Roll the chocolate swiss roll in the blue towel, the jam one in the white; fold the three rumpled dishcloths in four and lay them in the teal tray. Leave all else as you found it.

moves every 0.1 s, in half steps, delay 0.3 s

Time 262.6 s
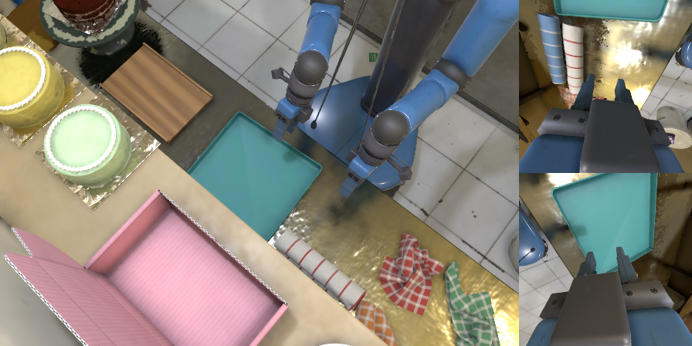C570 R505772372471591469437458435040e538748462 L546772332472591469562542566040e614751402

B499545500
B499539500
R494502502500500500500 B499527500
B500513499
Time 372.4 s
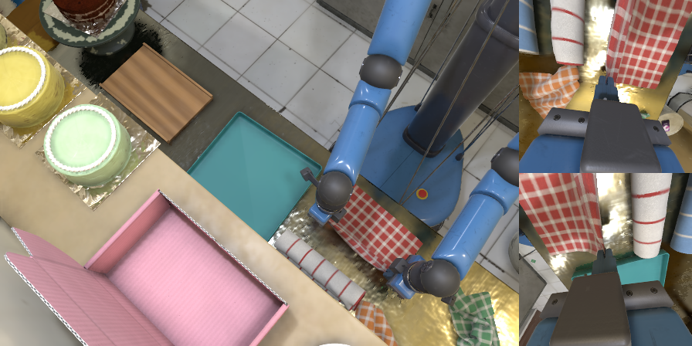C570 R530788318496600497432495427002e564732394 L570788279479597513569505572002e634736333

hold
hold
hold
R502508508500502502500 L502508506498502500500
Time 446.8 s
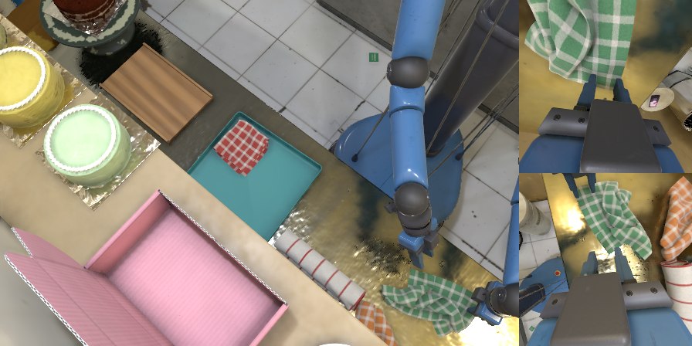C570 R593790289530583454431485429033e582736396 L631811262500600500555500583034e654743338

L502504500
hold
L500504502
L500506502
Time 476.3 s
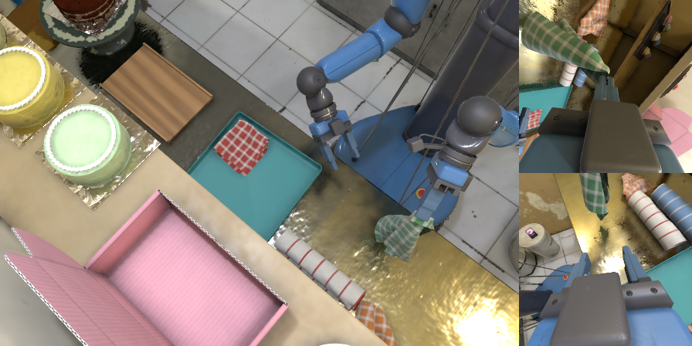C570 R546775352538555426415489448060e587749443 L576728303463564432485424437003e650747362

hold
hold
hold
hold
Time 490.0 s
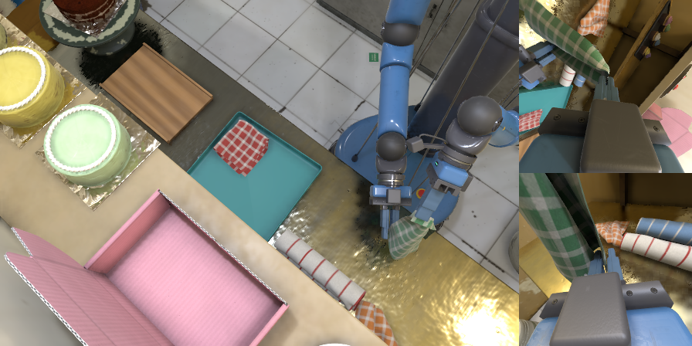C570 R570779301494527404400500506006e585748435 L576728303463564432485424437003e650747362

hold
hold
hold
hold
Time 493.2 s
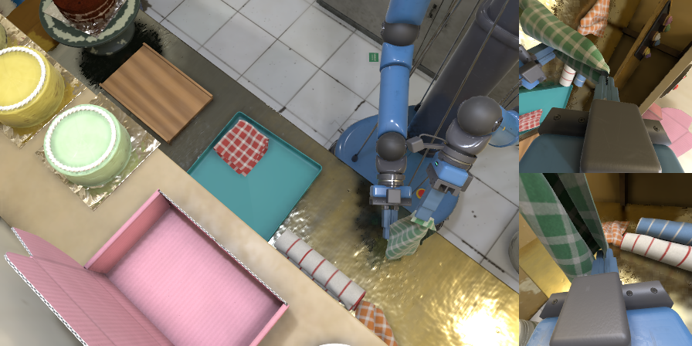C570 R570779301494527404400500506004e585748435 L576728303463564432485424437003e650747362

hold
hold
hold
hold
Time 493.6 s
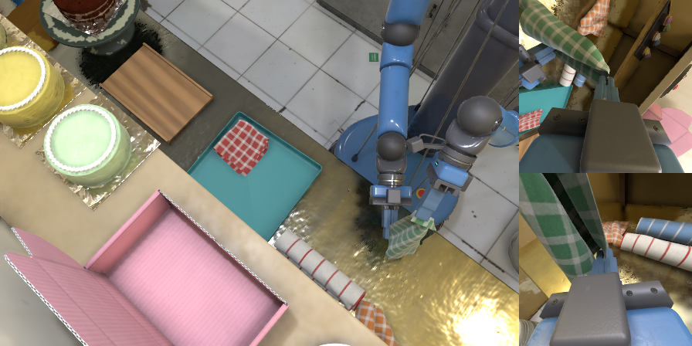C570 R570779301494527404400500506004e585748435 L576728303463564432485424437003e650747362

hold
hold
hold
hold
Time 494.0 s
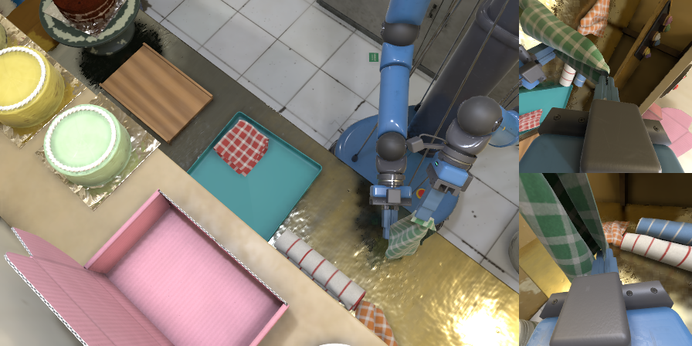C570 R570779301494527404400500506004e585748435 L576728303463564432485424437003e650747362

hold
hold
hold
hold
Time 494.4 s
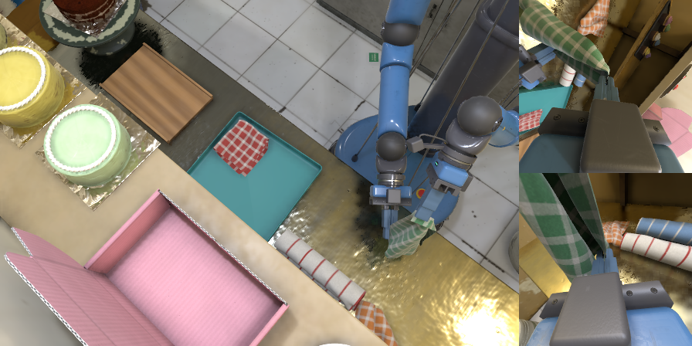C570 R570779301494527404400500507004e585748435 L576728303463564432485424437003e650747362

hold
hold
hold
hold
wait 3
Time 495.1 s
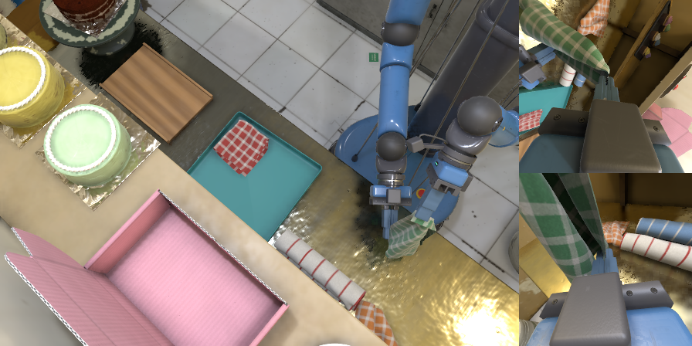C570 R570779301494527404400500506004e585748435 L576728303463564432485424437003e650747362

hold
hold
hold
hold
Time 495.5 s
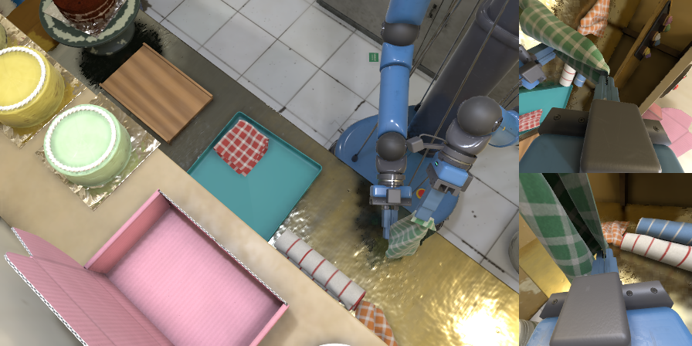C570 R570779301494527404400500506004e585748435 L576728303463564432485424437003e650747362

hold
hold
hold
hold
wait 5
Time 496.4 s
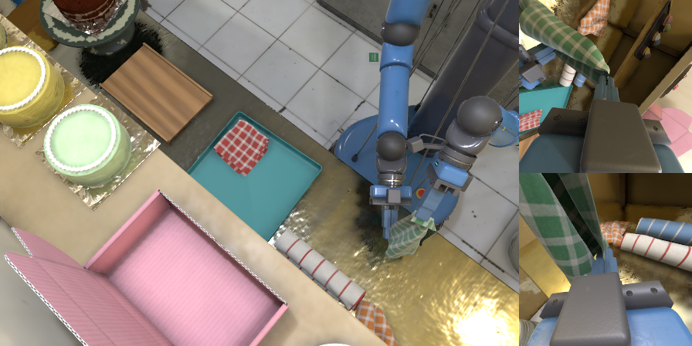C570 R570779301494527404400500506004e585748435 L576728303463564432485424437003e650747362

hold
hold
hold
hold
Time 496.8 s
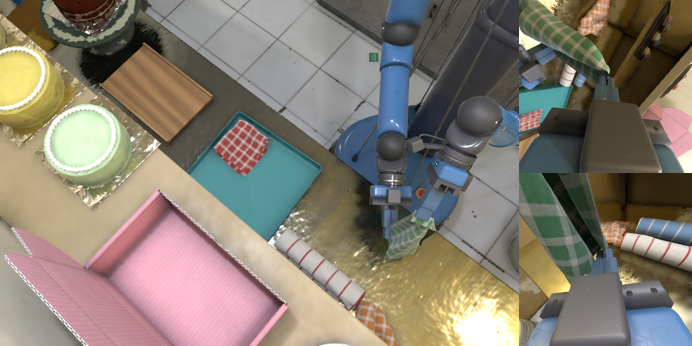C570 R570779301494527404400500506004e585748435 L576728303463564432485424437003e650747362

hold
hold
hold
hold
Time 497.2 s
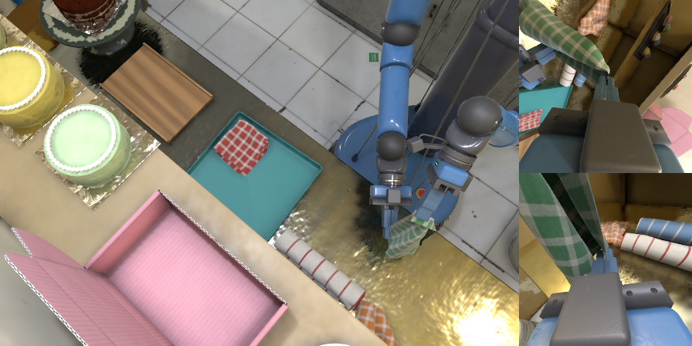C570 R570779301494527404400500506004e585748435 L576728303463564432485424437003e650747362

hold
hold
hold
hold
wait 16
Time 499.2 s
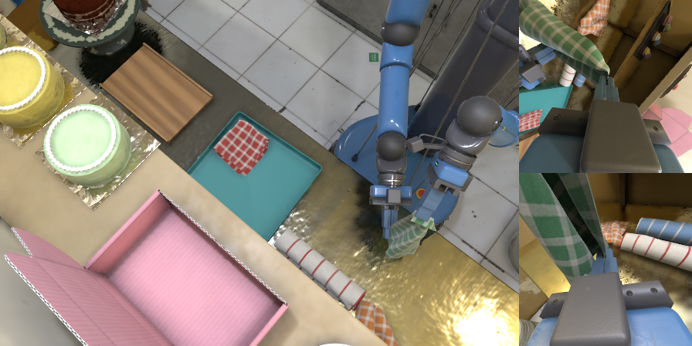C570 R570779301494527404400500506004e585748435 L576728303463564432485424437003e650747362

hold
hold
hold
hold
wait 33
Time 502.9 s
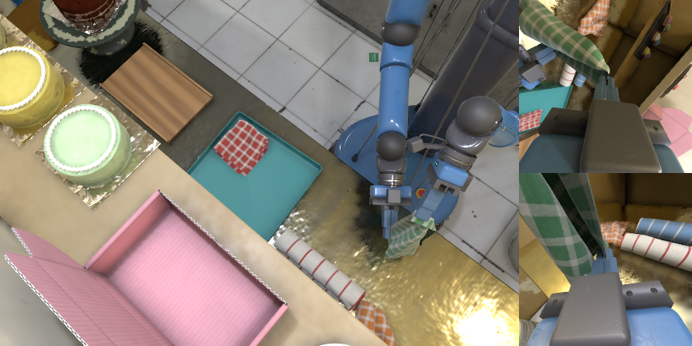C570 R570779301494527404400500506004e585748435 L576728303463564432485424437003e650747362

hold
R496498510506498498500 L504502500500508500500
R490498522510494496500 L510506500500518498500
R486496534516492496500 L518510500500526496500
R484492540518490496500 L522514502500532496500
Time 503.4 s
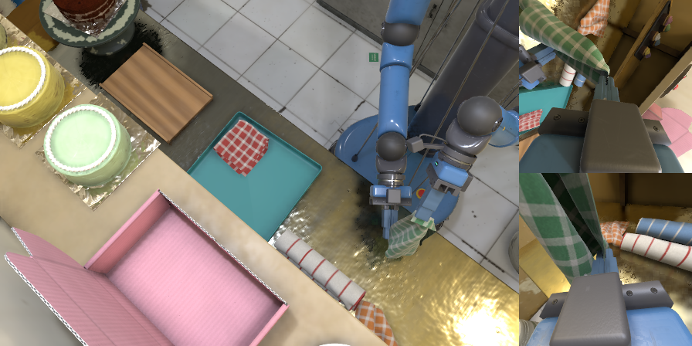C570 R570779301494527404400500506004e585748435 L576728303463564433485424437003e650747362

R484492542520488498500 L522514502502532496500
R486494542520486500500 L520514502502532496500
R486494540518486500500 L518514502502530496500
R486494538516488502500 L518514504502524496500
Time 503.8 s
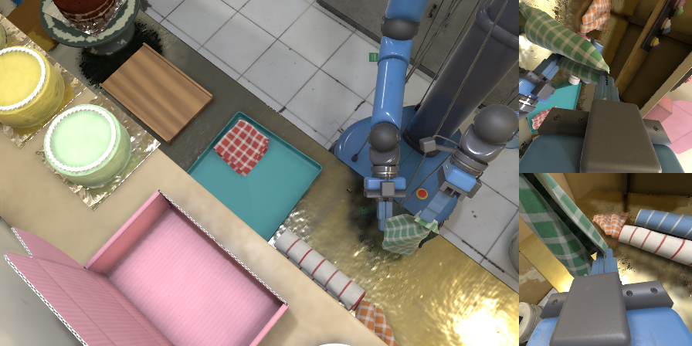C570 R568778308500538408400503501004e585749440 L579730303453565440471425441003e657748364

R488494534516488506500 L518514504502520496500
R492494532514486508500 L516514506502516496500
R494492530512486510500 L516514506502510498500
R494492528510486514500 L514514506504508498500
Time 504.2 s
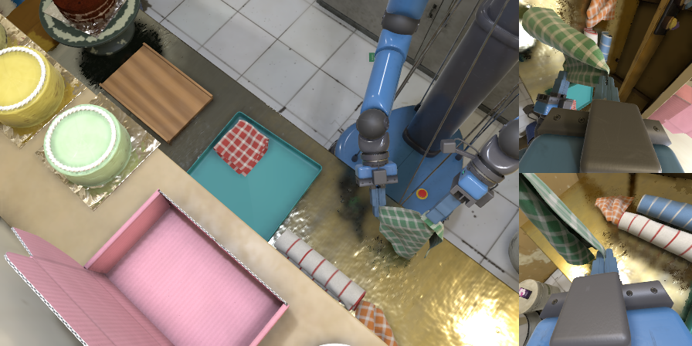C570 R565776317509550414400503491004e586749443 L583734303443568453457427447003e663749367

R494490526508482516500 L512514504504506498500
R494490524508480518500 L512512504504506498500
R494490522508480520500 L512512504504506498500
R496488522508480520500 L510512506506504500500
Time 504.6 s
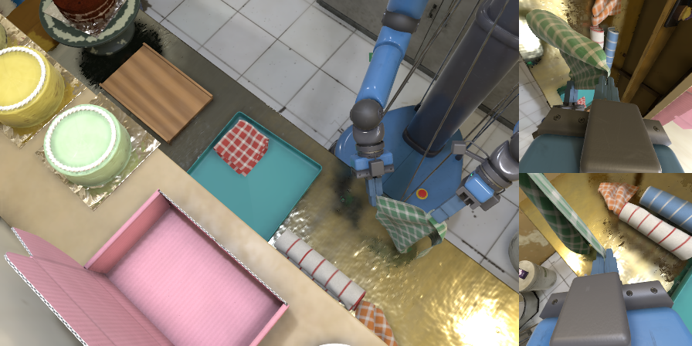C570 R563775324513559420402496480004e586749444 L587737305440570460450429450003e665749369

R496488522506480522500 L512512506508504500500
R496488520506480524500 L512512506508504500500
R498488520508480524500 L512514506508504500500
R498488522508480524500 L510514506508504500500
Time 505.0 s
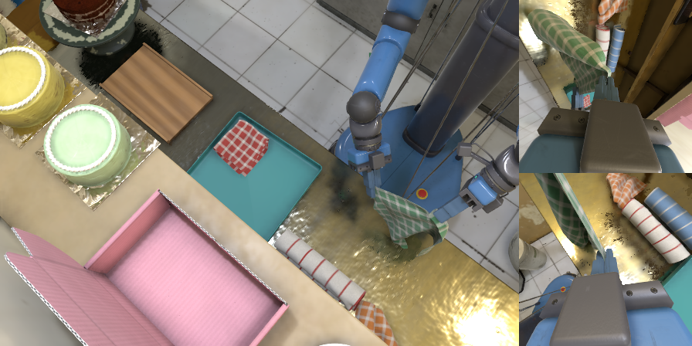C570 R562772329516566427408484465004e586749443 L589740306439571465448431450003e667748371

R500488522508482524500 L510512506508502500500
R502490522508484524500 L512514508508502500500
R502490522508486524500 L514516508510504500500
R504490524508486522500 L516518510510504500500
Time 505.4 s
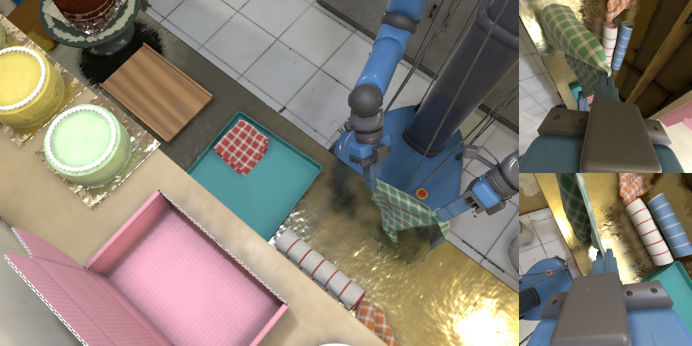C570 R562770334514573433419470450004e586749443 L591743307438573472446434447003e668748373

R506492524510490522500 L516518510510502500500
R506494526510494522500 L518520512510502498500
R510494530512498520500 L522524516512504498500
R516494536514504520500 L528528522514504496500
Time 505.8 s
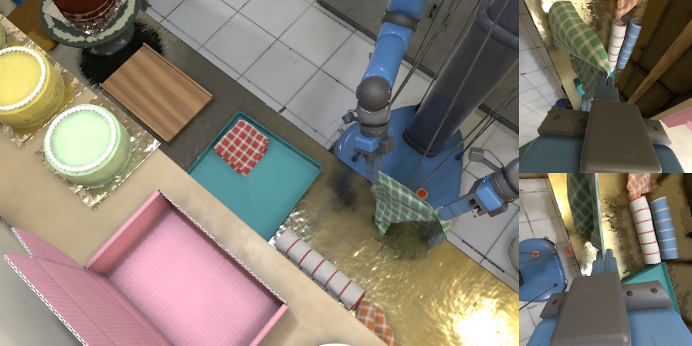C570 R562767339508579439432460439004e586749444 L594746309437575479445438444003e669748375

R522496542516510520500 L534534528516504494500
R524496546520514518500 L538538534520506494500
R528496546522514514500 L540540536520504492500
R530498542520512510500 L540542534518504490500
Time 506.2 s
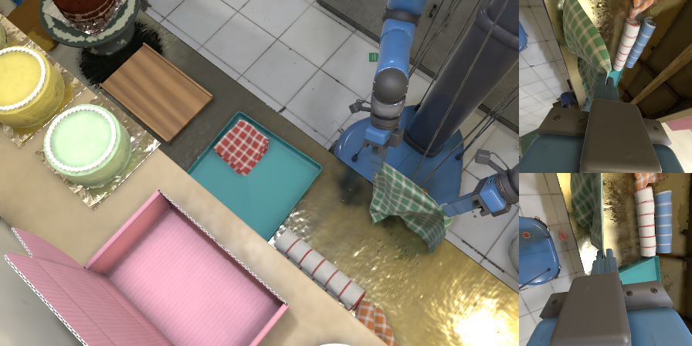C570 R565766345496584446439455434004e587748447 L599752312438577488443444440003e670748379

R528506540520510506500 L538544534518504488500
R528514536520508504500 L534542532516502486500
R526526532518506500500 L530538528512500486500
R524532528518504498500 L526536526512498488500
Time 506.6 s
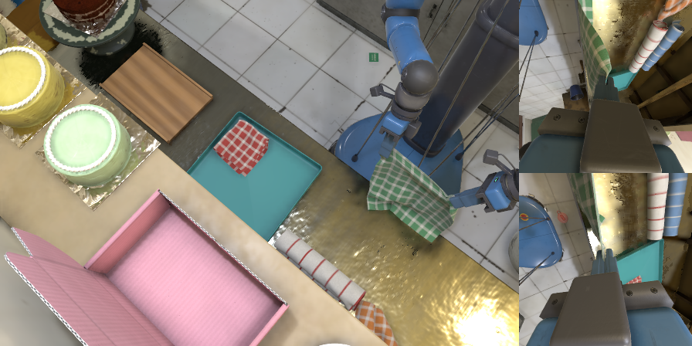C570 R571765355481590460438458434004e586748449 L607760320442581501438456435003e672746385

R518530522514502498500 L520528520510498490500
R512524514510502496500 L516520512506500492500
R506514508 L510512506502500494500
hold
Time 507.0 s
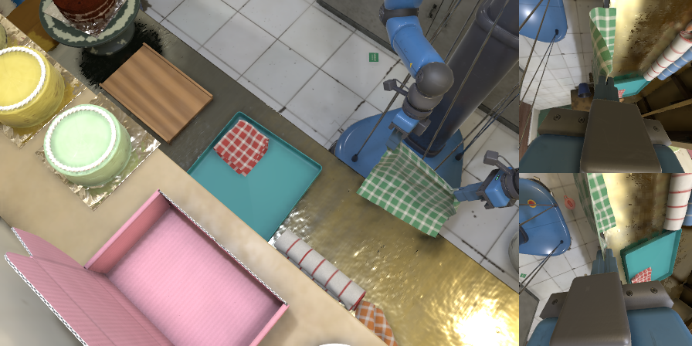C570 R577770362478594474435466432004e585748450 L614769327449585511434469431002e673745390

hold
hold
hold
hold
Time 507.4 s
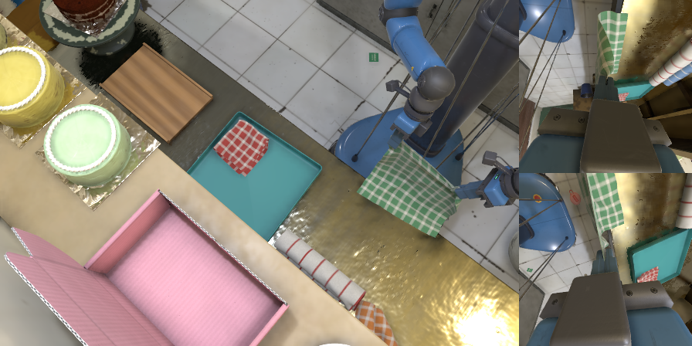C570 R578773364480595478434470431004e585748450 L616772329452587513433474430002e673745391

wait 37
R502514502504500498500 L502512500502500496500
R506526502506500496500 L502526502506500494500
R506538500506500492500 L502538504508500492500
R506548500508500490500 L502548504510500488500
